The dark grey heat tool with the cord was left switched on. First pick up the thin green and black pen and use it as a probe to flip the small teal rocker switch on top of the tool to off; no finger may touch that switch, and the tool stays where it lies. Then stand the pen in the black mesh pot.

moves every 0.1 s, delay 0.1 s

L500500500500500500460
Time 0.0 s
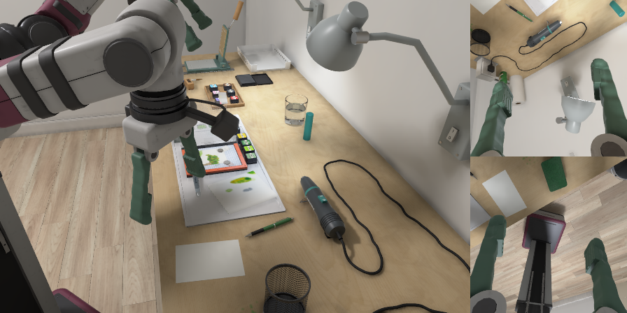C534 R475582352500600500447500415100e417538343 L481554440554584500512492599100e433523493

L502500498499501500460
L504501496499503501460
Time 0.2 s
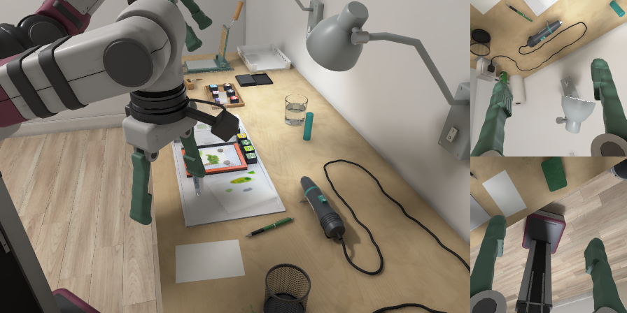C534 R475582352500600500447500415100e417538343 L482554439554584500512492599100e433523493

L509504493497506502500
L514506488495509502500
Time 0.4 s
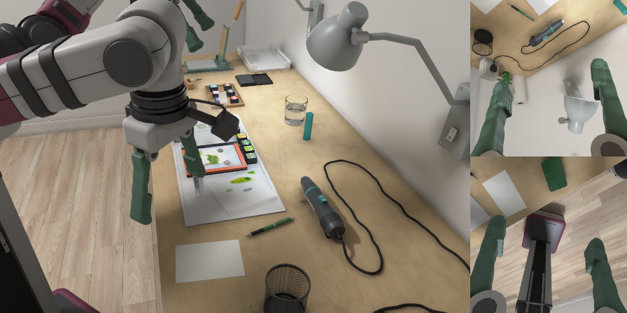C534 R475582352500600500447500415100e417538344 L483554438553585498515493599097e433522493

L519509485494512502460
L521512483493515502465e525533500
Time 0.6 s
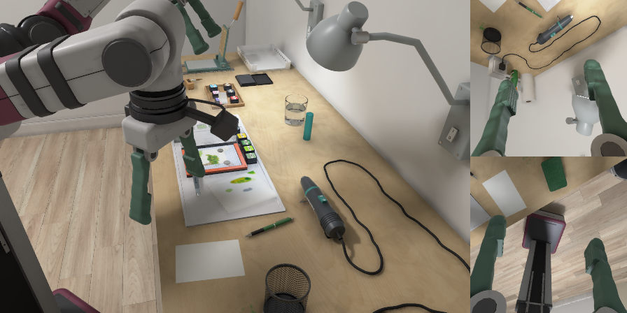C534 R475582352500600500447500415100e417537344 L486556435551585490523498597081e435525493

L525518477490520501500e521532501
R500500500 L533525472487526499500e516533500
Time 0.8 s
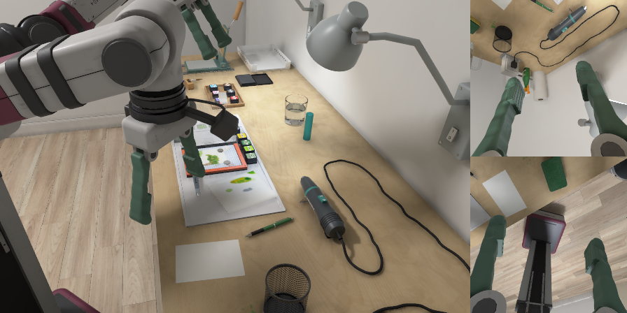C534 R475582352500600500447500415100e417537344 L491559431547585477536505593063e440532494

L535530471486529494500e517543501
L533534470484531488500
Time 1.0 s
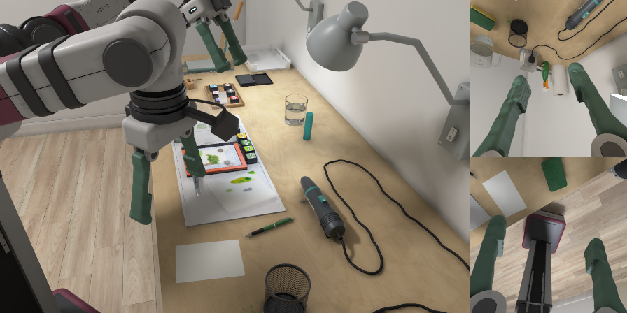C534 R475582352500600500447500415100e417537344 L499565425542581460554513583051e444539494

L530535473482529482500
L528534479482525475500
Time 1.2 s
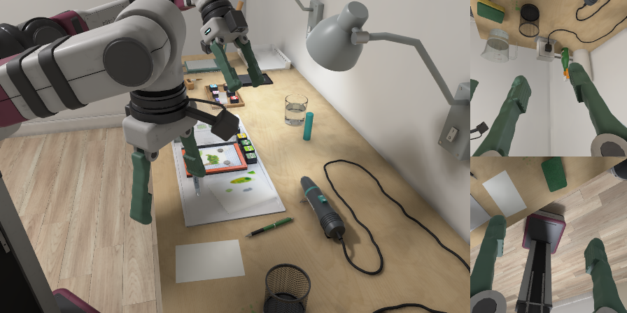C534 R475582352500600500447500415100e417538343 L506573419538571440573516566051e447550493

L530532484481518470500
L535531488480508467500
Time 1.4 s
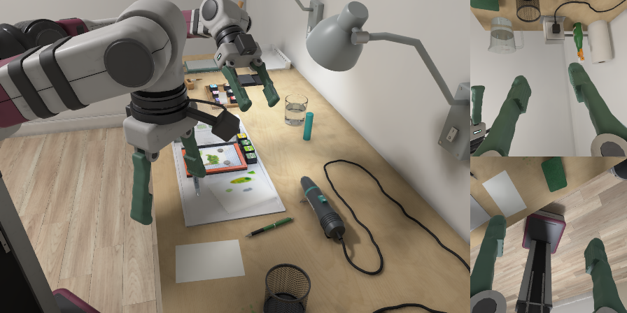C534 R475582352500600500447500415100e417538343 L512580414538554425586509550051e448563493

L541527491480495469500
L545517493480483474500
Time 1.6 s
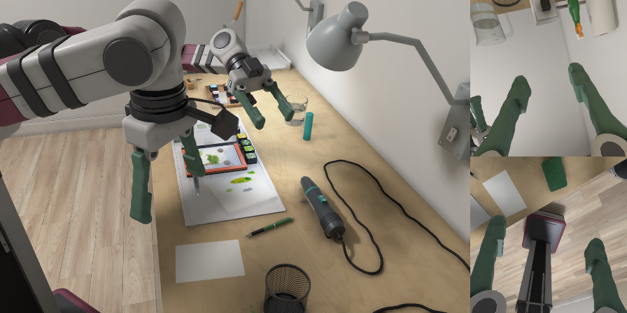C534 R475582352500600500447500415100e417538343 L520587412546531417588495547051e446580490

L544511496481475482500
L540509502483470489500
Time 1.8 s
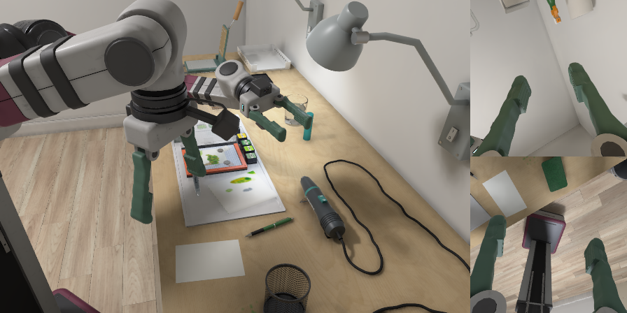C534 R476582352500600500447500415100e417538343 L530590411561510422579489560051e445595482

L534512508485468496500
L527518513487467502500
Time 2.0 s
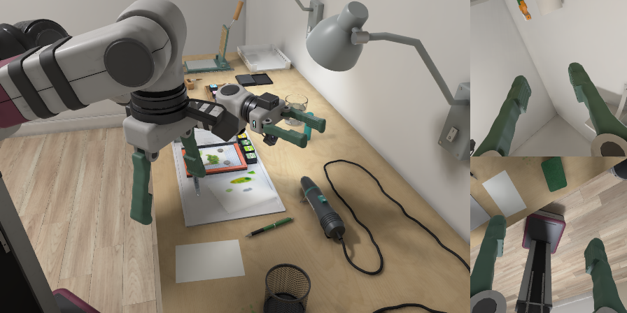C534 R475582352500600500447500415100e417538343 L538593411578497437563493578051e443605473

L520523516489468505500e491525460
L513528516492471509500
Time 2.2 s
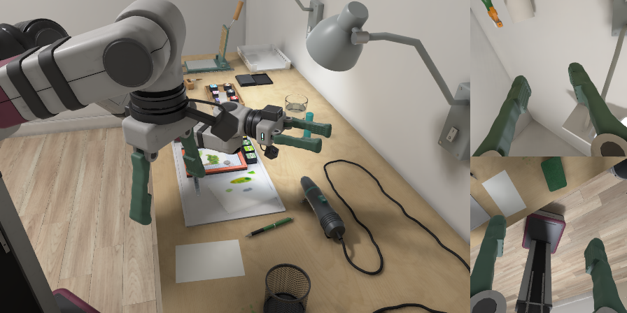C534 R475582352500600500447500415100e417538343 L544597414590494458543503590051e442611465

L505536515494473513500
L497541513494474517500
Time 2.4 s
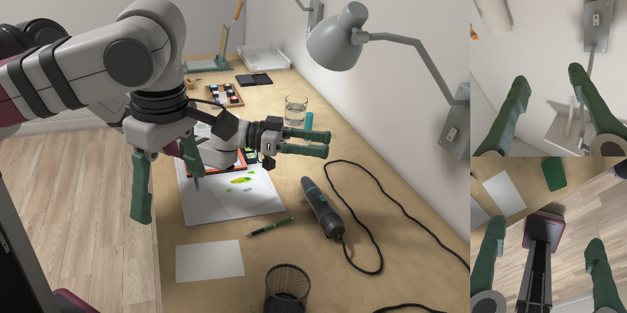C534 R475582352500600500447500415100e417538343 L546604417597500477523510597051e440616456

L488546511495474520500
L479549506496476523500
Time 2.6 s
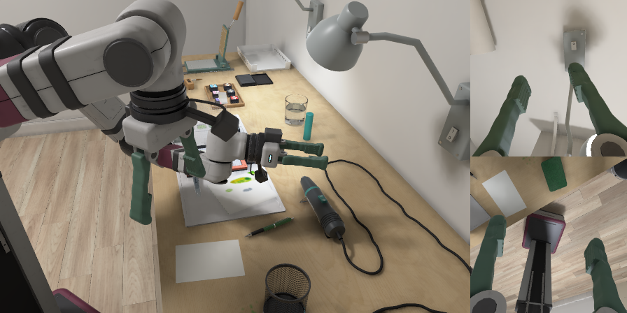C534 R475582352500600500447500415100e417538343 L545614420599513496502516599051e438619449

L471550502497478526500
L464548498499481527500
